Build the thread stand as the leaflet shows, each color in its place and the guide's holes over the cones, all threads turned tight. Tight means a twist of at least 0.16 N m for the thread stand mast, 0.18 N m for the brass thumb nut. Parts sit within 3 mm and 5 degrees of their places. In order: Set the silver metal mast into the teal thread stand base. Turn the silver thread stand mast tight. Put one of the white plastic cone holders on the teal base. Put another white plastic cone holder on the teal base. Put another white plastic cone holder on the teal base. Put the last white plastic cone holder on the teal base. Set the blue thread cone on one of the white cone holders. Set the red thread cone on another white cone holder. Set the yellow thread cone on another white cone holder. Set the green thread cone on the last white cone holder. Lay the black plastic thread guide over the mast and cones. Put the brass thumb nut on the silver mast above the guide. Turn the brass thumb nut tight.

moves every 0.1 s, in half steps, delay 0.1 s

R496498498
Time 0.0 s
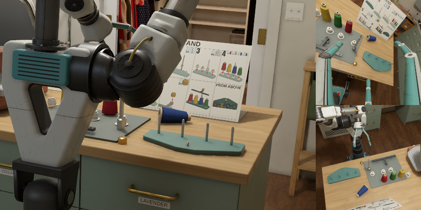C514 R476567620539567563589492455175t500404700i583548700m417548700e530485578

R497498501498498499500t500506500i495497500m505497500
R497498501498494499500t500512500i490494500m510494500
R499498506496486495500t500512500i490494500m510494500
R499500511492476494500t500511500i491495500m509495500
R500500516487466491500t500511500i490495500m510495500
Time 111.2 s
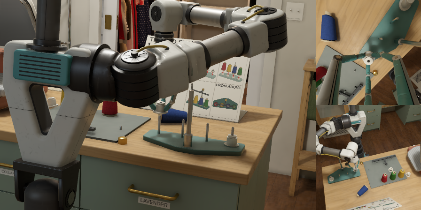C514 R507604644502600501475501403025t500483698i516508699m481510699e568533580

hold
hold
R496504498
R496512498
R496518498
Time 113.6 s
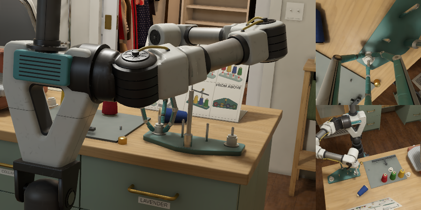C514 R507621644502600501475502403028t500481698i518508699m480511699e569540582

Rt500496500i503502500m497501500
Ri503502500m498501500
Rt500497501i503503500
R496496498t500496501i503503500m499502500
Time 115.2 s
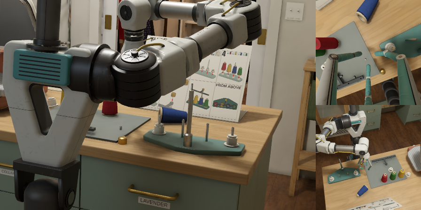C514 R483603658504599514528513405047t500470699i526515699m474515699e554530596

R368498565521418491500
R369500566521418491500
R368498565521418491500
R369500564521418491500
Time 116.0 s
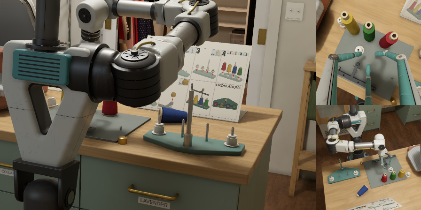C514 R443603680492594534591520465047t500470699i526515699m474515699e529532615

R438550531511460497500
R466546516
R486530506
hold
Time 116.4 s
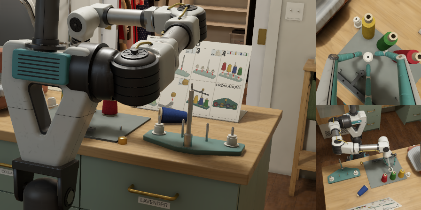C514 R433610685487592536597519486047t500470699i526515699m474515699e522537619

hold
hold
hold
R499508497
R498520499
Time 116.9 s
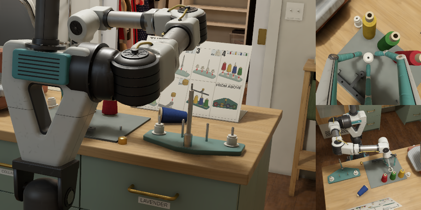C514 R433612685486592536597520487047t500470699i526515699m474515699e522538620

R498538499
R496552498t500502500i498499500m502499500
R496552498i496498499m504498499
R496544498t500507499i491495498m509495498
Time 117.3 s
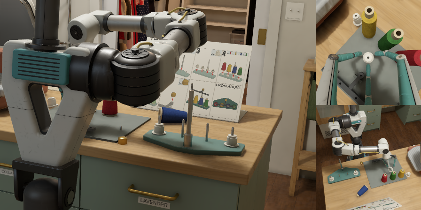C514 R433616686486592536597520487047t500470699i526515699m474515699e522540620

R498526499t500501500i499500500m501500500
Rt500504499i496498499m504498499
Rt500498501i503502501m496502501
hold
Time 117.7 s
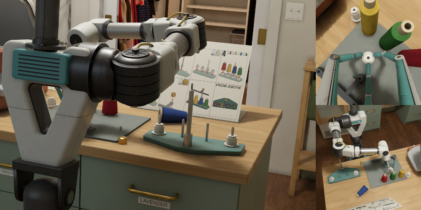C514 R433622685486592536597520487036t500475699i521512698m479512698e522543621

hold
Rt500503500i499499501m501500501
Rt500505500i497498501m503499501
Rt500505500i496498500m503498501
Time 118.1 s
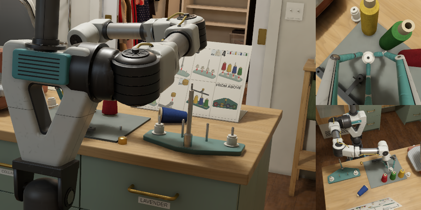C514 R433622685486592536597520487038t500474700i522513699m479512699e522543621

Rt500505500i495497500m504498500
Rt500505500i495497500m504497500
Rt500501500i500499500m501500500
Rt500504498i495497497m505497498
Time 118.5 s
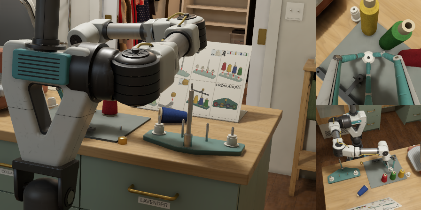C514 R433622685486592536597520487029t500480700i518511700m482510700e522543621

Rt500509497i489494496m511494496
hold
Ri489493497
hold
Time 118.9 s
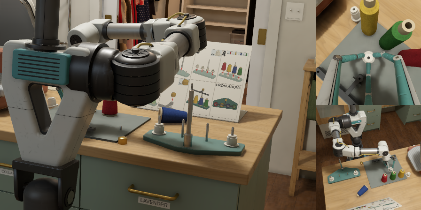C514 R433622685486592536597520487027t500481699i518511699m483510699e522543621

Rt500507498
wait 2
R496486498
R496468498
R496436498
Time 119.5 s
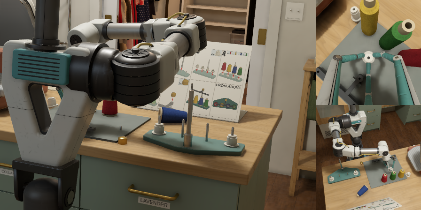C514 R433622685486592536597520487026t500481699i518511699m484510699e522543621

R498406499
R498376499501502498500
R504362497m509497497
R528366494
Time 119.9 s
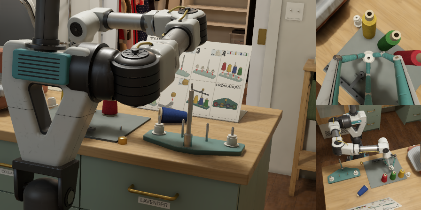C514 R433610686486592537597520487026t500481699i518511699m484509699e522538619

R561386492498504499500
R600422490
R626454488497506501500
R643480488496508498500e605504443
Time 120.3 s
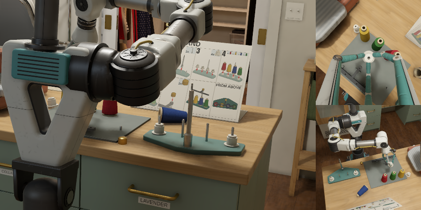C514 R440592685487592537597519485026t500481699i518511700m485509699e527529615

R648492486496508498500e604506438
R649496484496508498500
R648498482496508498500
R646498474496508498500
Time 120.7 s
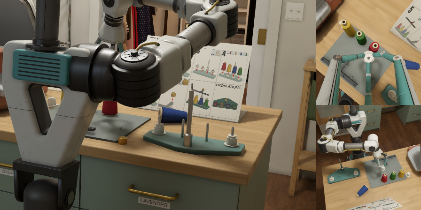C514 R463590683489593536596519481026t500481699i518511700m485509699e543530606

R644498464496508498500i489492496m508498498
R643498454496510498500
R638496445496510498500e587518406
R633498433496510498500e582514397
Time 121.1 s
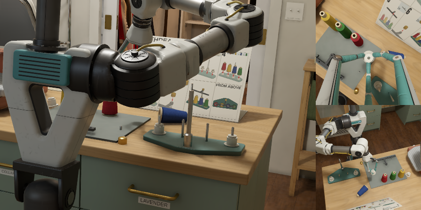C514 R486590678491593535595518477026t500481699i518510700m485509699e558533593

R629496424496508498500
R623498414496508498500
R616498406496508498500
R609498397496508500500
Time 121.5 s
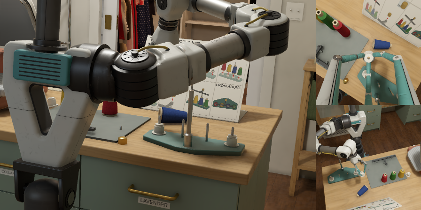C514 R507590667493594534594518472026t500481699i518510700m485509699e571535577

R604496390496508500500
R600496386496508500500
R598498385496508498500e539530364
R595506385495508497500e533536361
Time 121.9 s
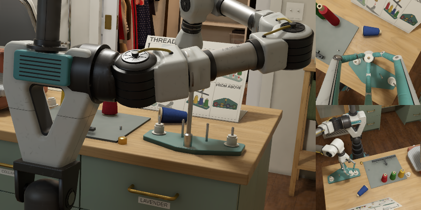C514 R524590651494594533593517468026t500481699i518510700m485509699e580540557

R592516391496508498500e523540363
R572546412e516548386
R551572439496504498500e511544408
R525576466
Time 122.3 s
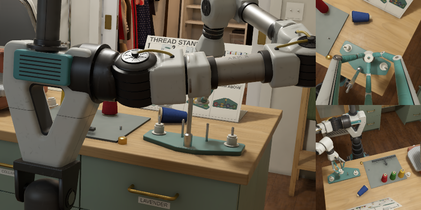C514 R539592634496595532592516463026t500481699i518510700m485509699e584546536

R511564483
R501538494
hold
hold
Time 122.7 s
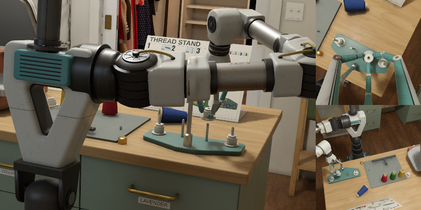C514 R543603629497595531591515463026t500481699i518510700m485509699e585550530

hold
Ri488493495m507497498
hold
hold
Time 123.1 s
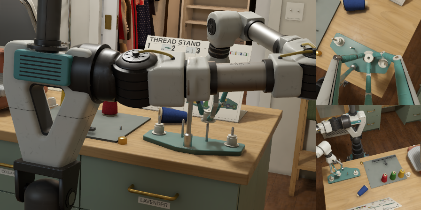C514 R543604629497595531591515462026t500481699i518510699m485509699e585550530

hold
R496500498497500501500
hold
R496504500495500502500
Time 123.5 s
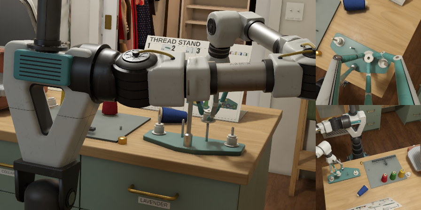C514 R543604629497595531591515462026t500481699i518510699m484509699e585550530

R497508501
R497514501
R498518499
R496522498
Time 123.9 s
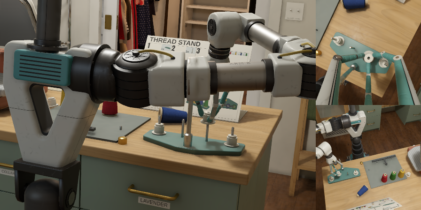C514 R543605629496596528591515462026t500481699i518510699m484509699e585550531

R496530498
R496538498
R498548499
R498554499
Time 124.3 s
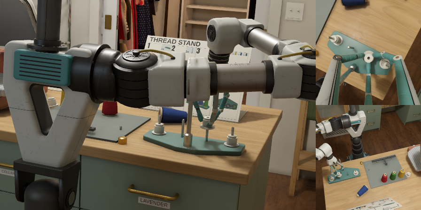C514 R543610629496596528591515462026t500481699i518510699m484509699e585551530

R496552498
R496542498i489493496m507499498
R496526498
hold
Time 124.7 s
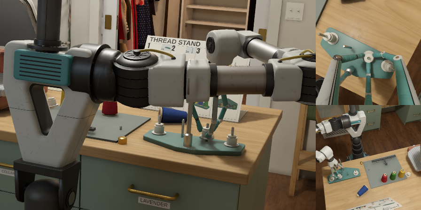C514 R543618629496596528591515462026t500481699i518511699m484509699e585554530

hold
hold
hold
Rt500505499i491494498m505498499
R496496498t500502500i497498500m502499500
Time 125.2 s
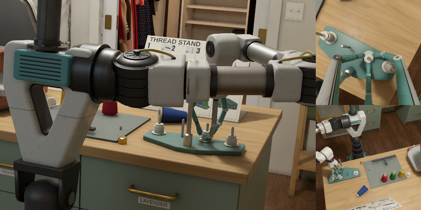C514 R543620629496596528591515462026t500481699i518511699m485510699e585554530

Rt500499500i501500500m499500500
Rt500499500i501500500m499501500
R498496499t500498499i501501499m498501499
R498496499t500498500i502501500m498502500
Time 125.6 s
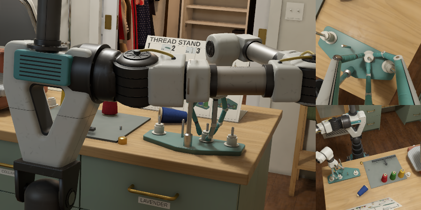C514 R543620629496596528591515462029t500480699i520512700m483510699e585554530

Rt500496500i503502500m497502500
Ri502501500m496502500
R496496498t500497500m496501500
R496486498t500495500i502501500m495502500
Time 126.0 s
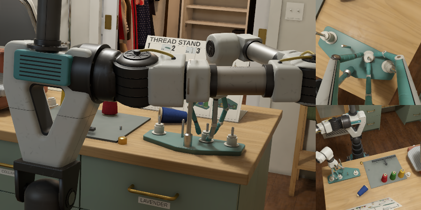C514 R543620629496596528591515462036t500476699i523513699m480513699e585554530

R496470500i503501500
R494444508498502499500i502501500
R487420520496504503500
R475414550491508504500e495460577
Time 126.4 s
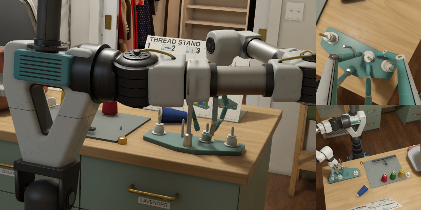C514 R543616630496596528591515462045t500471699i525514699m475514699e585553530

R461420581485514508500
R447436608478518511500
R438450624476520512500
R432460627475522514500
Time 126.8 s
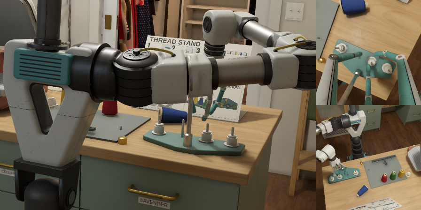C514 R539604639494597522588515456045t500471699i525514699m475514699e583547546

R426464626475522514500e437466661
R416464619475524514500e427466654
R408464612475524514500
R398464602475524514500
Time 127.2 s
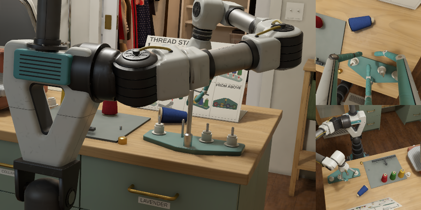C514 R528599658488599509581515443045t500471699i525514699m475514699e574541573

R391466594476524515500
R385468584476522515500
R380468576476522515500
R383470567477520513500
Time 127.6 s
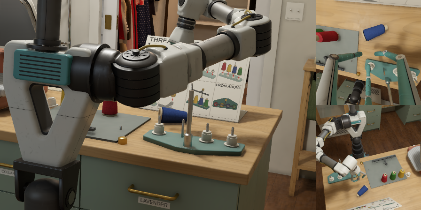C514 R512594673481598497572512432045t500471699i525514699m475514699e559538594

R392472558480520512500
R415478545485516508500
R440484531490512506500
R464490517
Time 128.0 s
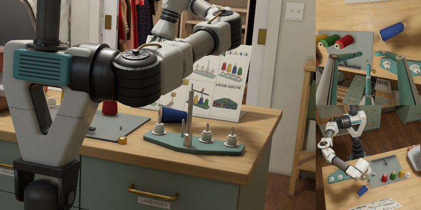C514 R495590683473596487564508423045t500471699i525514699m475514699e543538609

hold
hold
R496498498500500500500
hold
